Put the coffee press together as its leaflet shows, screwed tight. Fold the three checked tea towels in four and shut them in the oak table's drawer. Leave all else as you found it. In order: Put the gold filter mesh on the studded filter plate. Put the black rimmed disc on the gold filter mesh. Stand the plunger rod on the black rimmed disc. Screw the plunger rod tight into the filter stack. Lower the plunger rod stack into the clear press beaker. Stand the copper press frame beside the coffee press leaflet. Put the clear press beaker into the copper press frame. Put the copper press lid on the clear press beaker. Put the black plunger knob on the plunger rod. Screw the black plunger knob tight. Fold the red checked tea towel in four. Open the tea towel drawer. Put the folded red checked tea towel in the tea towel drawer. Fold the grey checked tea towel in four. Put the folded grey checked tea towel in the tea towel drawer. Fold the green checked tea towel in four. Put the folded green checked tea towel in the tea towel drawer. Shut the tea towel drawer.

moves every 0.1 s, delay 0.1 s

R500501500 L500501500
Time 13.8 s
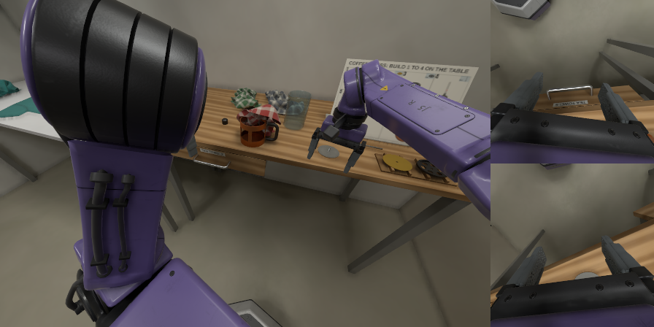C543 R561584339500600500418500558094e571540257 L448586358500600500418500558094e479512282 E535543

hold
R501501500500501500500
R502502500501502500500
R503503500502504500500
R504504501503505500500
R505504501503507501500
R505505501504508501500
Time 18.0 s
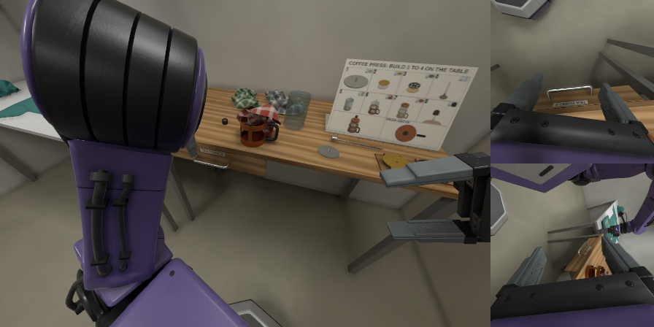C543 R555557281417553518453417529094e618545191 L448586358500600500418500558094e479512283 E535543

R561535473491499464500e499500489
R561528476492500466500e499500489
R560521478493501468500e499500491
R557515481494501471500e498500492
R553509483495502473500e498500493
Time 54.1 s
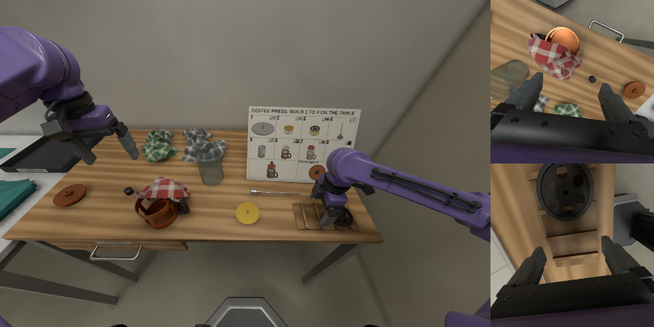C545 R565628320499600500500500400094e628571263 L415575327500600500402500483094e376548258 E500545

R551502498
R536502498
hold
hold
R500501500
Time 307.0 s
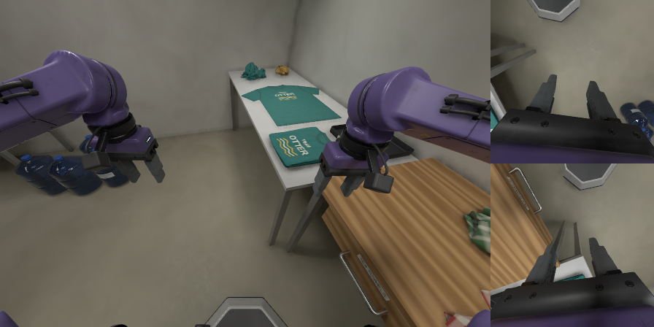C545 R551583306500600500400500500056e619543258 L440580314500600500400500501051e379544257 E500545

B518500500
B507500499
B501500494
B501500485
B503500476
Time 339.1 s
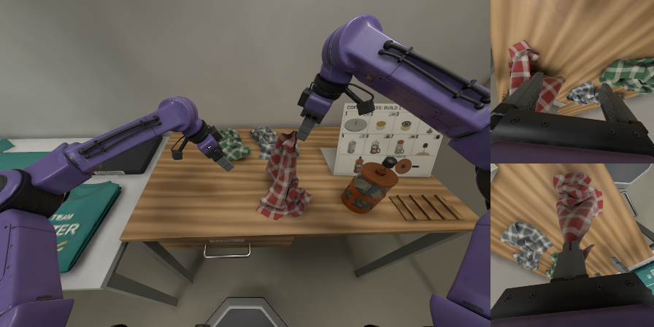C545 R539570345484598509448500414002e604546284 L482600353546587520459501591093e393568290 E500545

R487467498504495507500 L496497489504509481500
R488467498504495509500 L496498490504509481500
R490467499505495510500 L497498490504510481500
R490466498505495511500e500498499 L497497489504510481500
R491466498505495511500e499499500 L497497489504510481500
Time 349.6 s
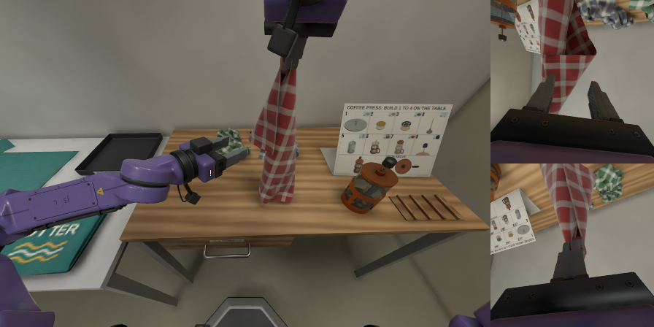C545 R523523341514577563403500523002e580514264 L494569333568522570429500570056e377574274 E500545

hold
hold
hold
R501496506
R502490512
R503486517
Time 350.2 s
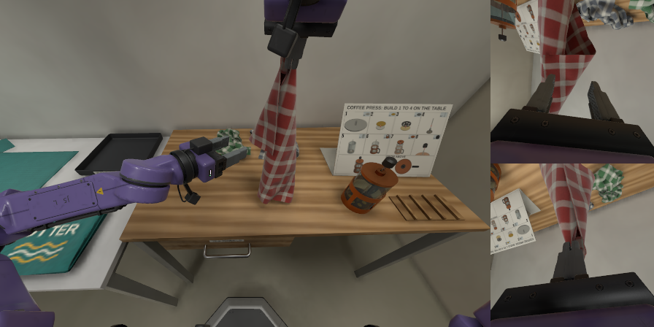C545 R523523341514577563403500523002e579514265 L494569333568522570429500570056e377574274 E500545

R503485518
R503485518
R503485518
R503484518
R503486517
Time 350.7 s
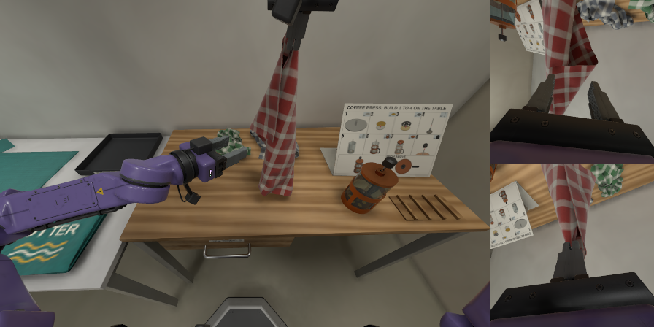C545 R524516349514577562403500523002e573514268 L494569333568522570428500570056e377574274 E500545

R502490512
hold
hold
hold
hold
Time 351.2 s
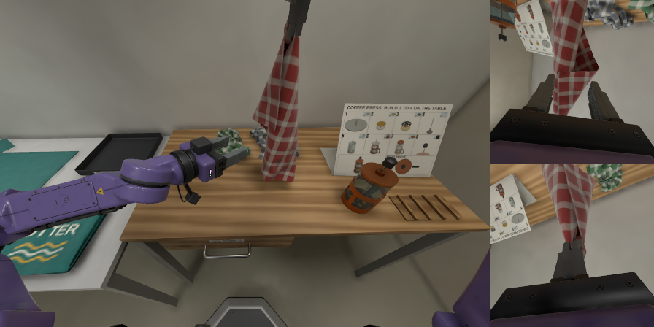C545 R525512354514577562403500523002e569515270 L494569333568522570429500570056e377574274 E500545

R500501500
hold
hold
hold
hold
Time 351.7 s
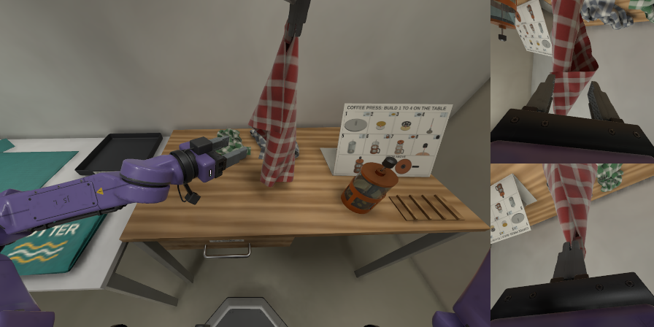C545 R525512354514577563403500523002e569515270 L494569333568522570429500570056e377574274 E500545

hold
hold
hold
hold
hold
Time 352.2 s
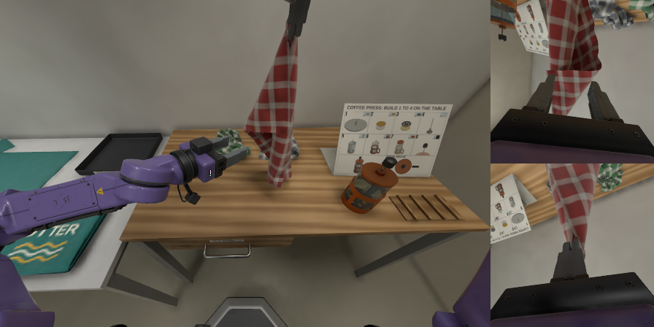C545 R525512354514577563403500523002e569515270 L494569333568522570429500570056e377574274 E500545

hold
hold
hold
hold
hold
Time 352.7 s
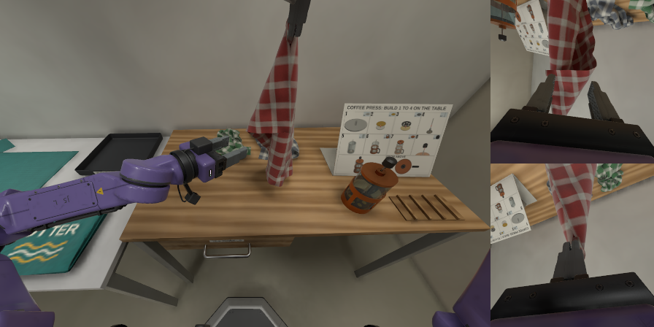C545 R525512354514577563403500523002e569515270 L494569333568522570429500570056e377574274 E500545

hold
hold
hold
hold
hold
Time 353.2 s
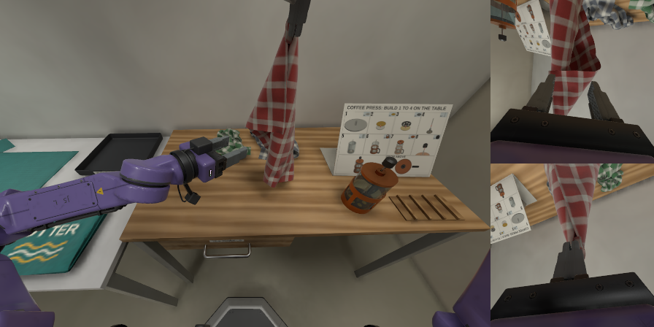C545 R525512354514577563403500523002e569515270 L494569333568522570429500570056e377574274 E500545

hold
hold
hold
hold
hold
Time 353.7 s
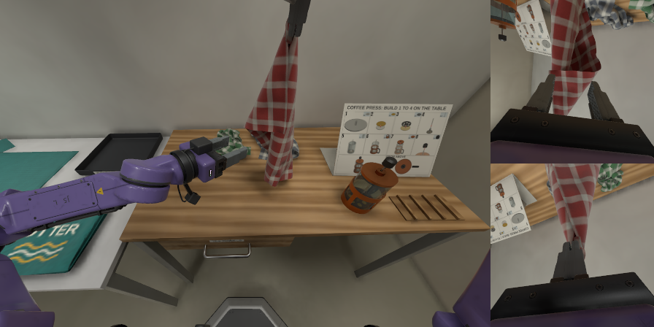C545 R525512354514577563403500523002e569515270 L494569333568522570429500570056e377574274 E500545

hold
hold
hold
hold
hold
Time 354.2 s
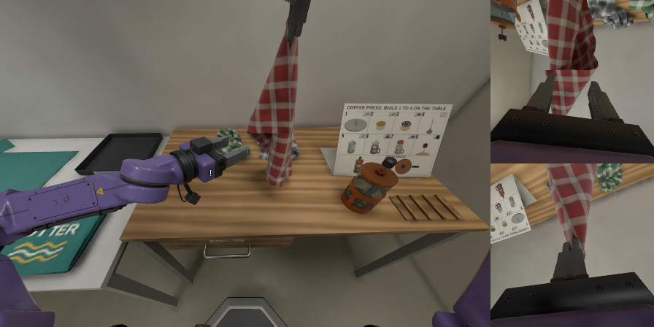C545 R525512354514577563403500523002e569515270 L494569333568522570429500570056e377574274 E500545

hold
hold
hold
hold
hold
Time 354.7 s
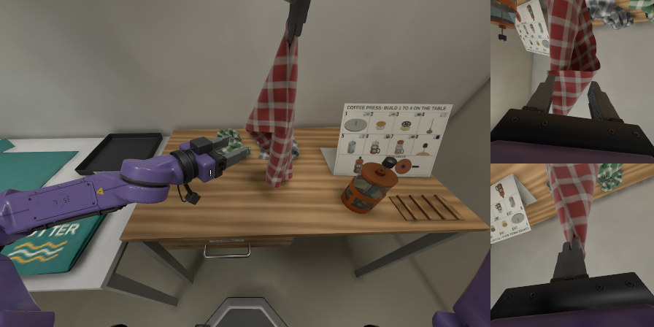C545 R525512354514577563403500523002e569515270 L494569333568522570429500570056e377574274 E500545

hold
hold
hold
hold
hold
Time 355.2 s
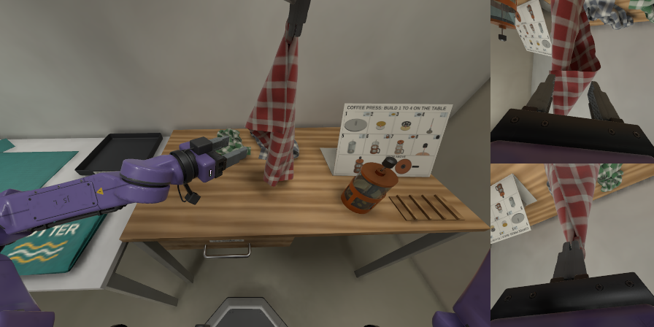C545 R525512354514577563403500523002e569515270 L494569333568522570429500570056e377574274 E500545

hold
hold
hold
hold
hold
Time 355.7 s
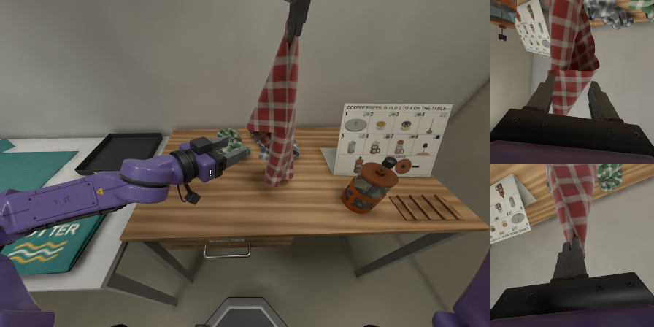C545 R525512354514577563403500523002e569515270 L494569333568522570429500570056e377574274 E500545

hold
hold
hold
hold
hold
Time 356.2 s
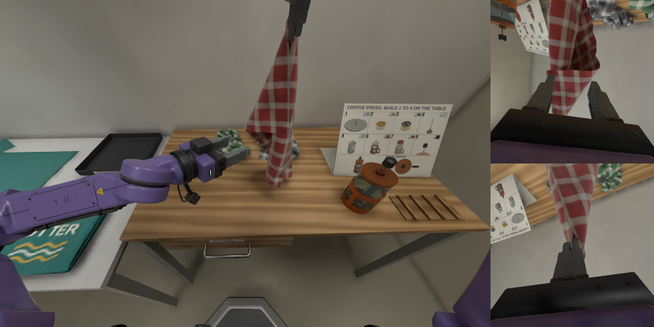C545 R525512354514577563403500523002e569515270 L494569333568522570429500570056e377574274 E500545

hold
hold
hold
hold
hold
hold
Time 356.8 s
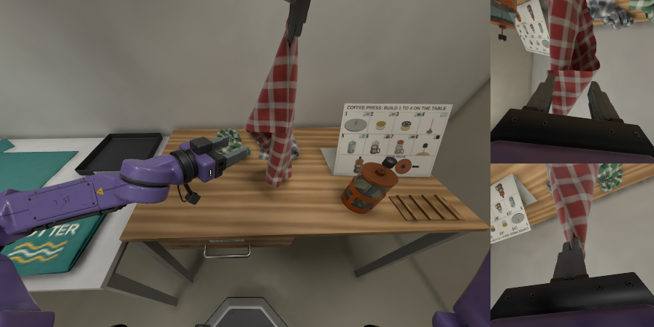C545 R525512354514577563403500523002e569515270 L494569333568522570429500570056e377574274 E500545

hold
hold
hold
hold
hold
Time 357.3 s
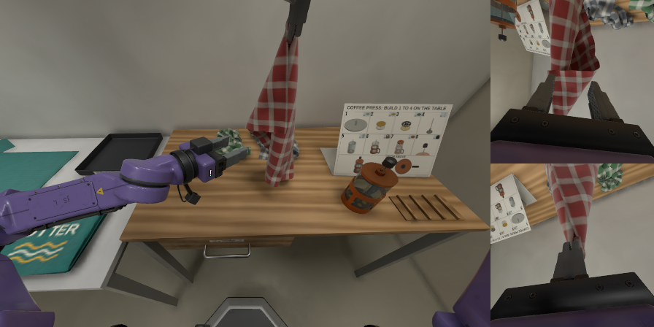C545 R525512354514577563403500523002e569515270 L494569333568522570429500570056e377574274 E500545

hold
hold
hold
hold
hold
hold
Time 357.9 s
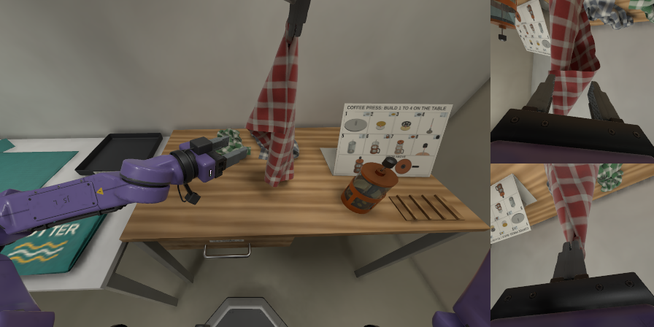C545 R525512354514577563403500523002e569515270 L494569333568522570429500570056e377574274 E500545

hold
hold
hold
hold
hold
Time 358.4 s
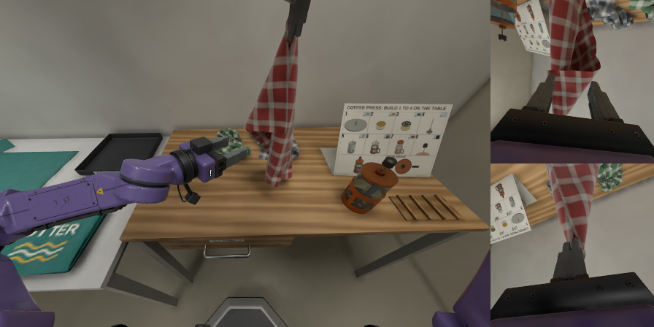C545 R525512354514577563403500523002e569515270 L494569333568522570429500570056e377574274 E500545

hold
hold
hold
hold
hold
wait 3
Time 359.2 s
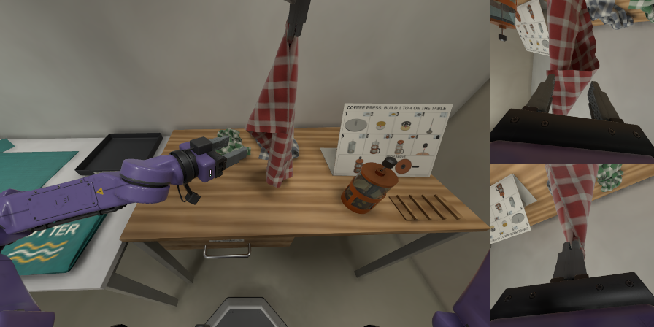C545 R525512354514577563403500523002e569515270 L494569333568522570429500570056e377574274 E500545

hold
hold
hold
hold
hold
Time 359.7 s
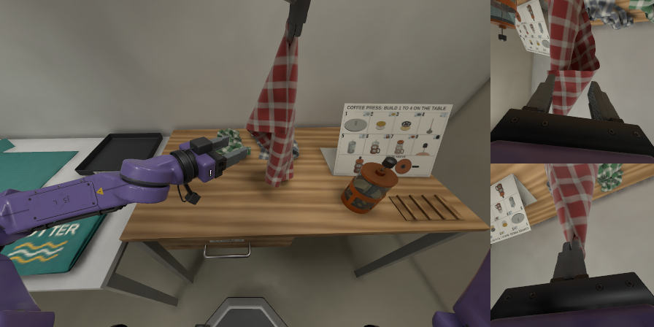C545 R525512354514577563403500523002e569515270 L494569333568522570429500570056e377574274 E500545

hold
hold
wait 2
R499501500 L500501500500499500495
R498501501500499500500 L501500501499497500500
R496501501500498500500 L501500502499495500500
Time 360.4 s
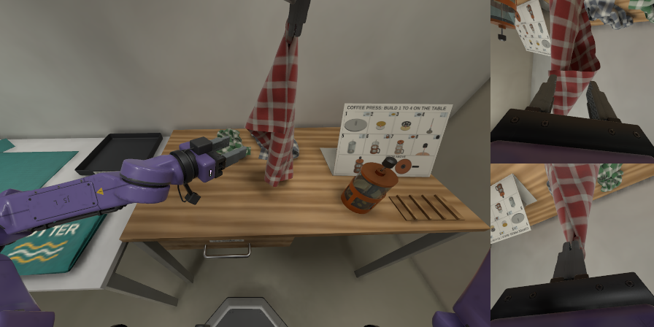C545 R525512354514577563403500523002e569515270 L494569333568522570428500570051e377574274 E500545

R494501502501497500500 L502499503500493500500
R492502502501495500500e501504505 L502499504500491500500
R490502503501494500500 L502498504500489500500
R489502503501493500500 L502498506499487501500
R487502504501492500500 L502498507499486501500
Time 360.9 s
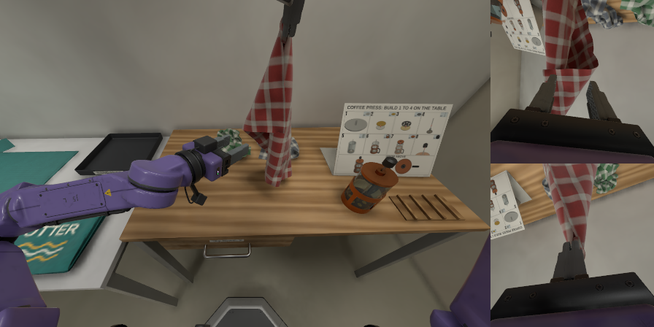C545 R522512355510576564401500516002e569516272 L495568335559523578420501560051e381573278 E500545

R485503504501491500500 L502498507499484501500
R484503504501491500500 L502497506499483500500
R484503504502490500500 L502497506499482500500
R484503504502490501500 L502497506499482500500e532489525
R484503504502490501500 L502498506499482501500
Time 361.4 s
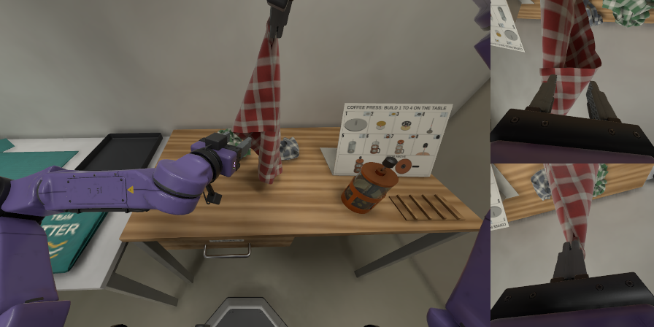C545 R515513356502575566400500503002e568517274 L496567338538524589408501539051e391568288 E500545

R484503504501490501500 L502498505499482501500
R484503504501490500500 L501498505499482501500
R484503504501490500500 L500498504499482501500
R484503504501490500500 L500498504499482500500
R483503503501490501500e498506509 L500499504499482500500e533484511
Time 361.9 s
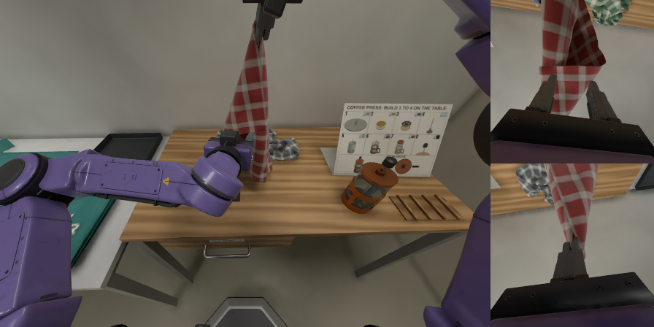C545 R508514358492574567401499488002e567518276 L496566340513526596401500514051e405562297 E500545

R483503504502490500500 L501499503499482500500e533483509
R484503504502490500500 L501499503499482500500
R484503504502490500500 L501499502499483500500e531469499
R484503503501490501500 L500499502499483500500e529460492
R483503503501490501500 L499499501499483500500e530454486
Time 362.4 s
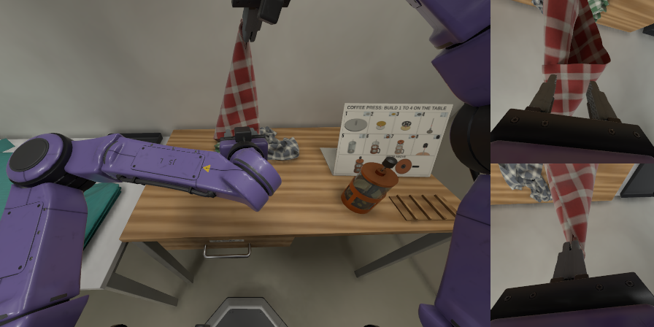C545 R501515360482573566403500474002e566521279 L496565341488528595401501488051e419553300 E500545

R483503503501490501500 L499499501499482500500e532452481
R484503504501490500500 L499499501498482500500e534454478
R484503504502491500500 L500499501498482499500e535458476
R485502503502491500500 L500499500498483499500e535464475
R485503503502491500500 L500499499499484499500e534469475
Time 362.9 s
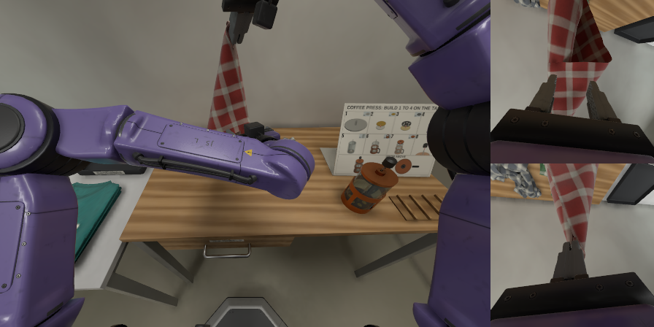C545 R494516362472572564408500460002e564523282 L496564342463529588408500462051e432534292 E500545

R486503502501492501500 L499500499499486500500e532475475
R487503502501492501500 L499500500499487500500e529480477
R490502502501494500500 L499501500499489499500
R492501502501495500500 L500500499499491499500e521489485
R494501501500496500500 L500501499499494499500
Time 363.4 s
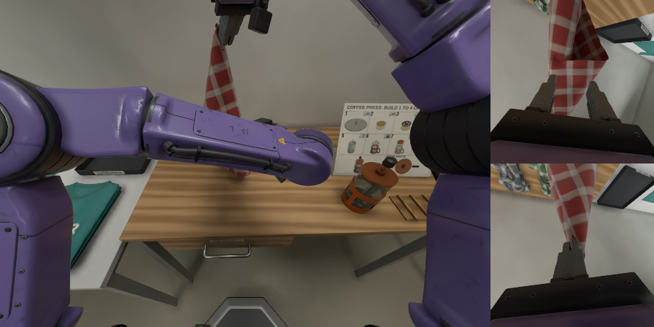C545 R489517363465571561413500450002e562525284 L496564342446531579417500444051e446523282 E500545

R495501500 L500501499499496500500e512493489
hold
hold
R500501500
hold
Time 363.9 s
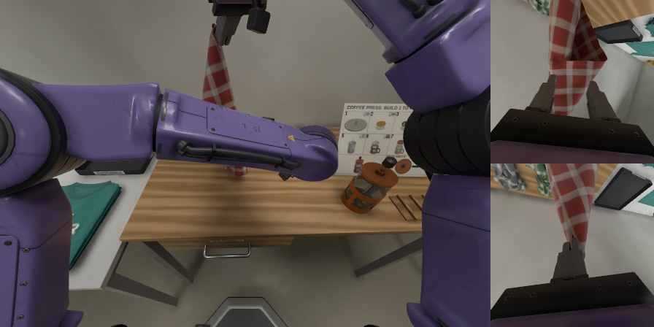C545 R487517363463571560415500448002e560525285 L496564342443531576420500440051e451521278 E500545

hold
hold
hold
hold
hold
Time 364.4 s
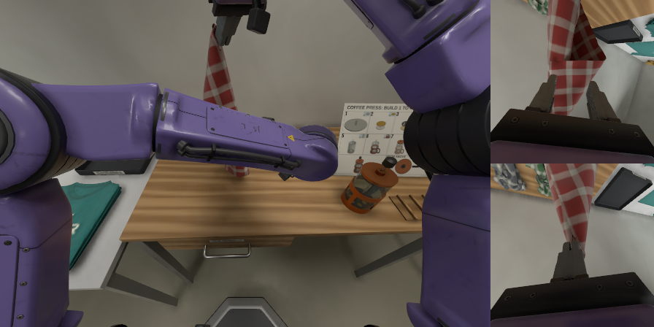C545 R487517363463571560415500448002e560525285 L496564342443531576420500440051e451521278 E500545

hold
hold
hold
hold
hold
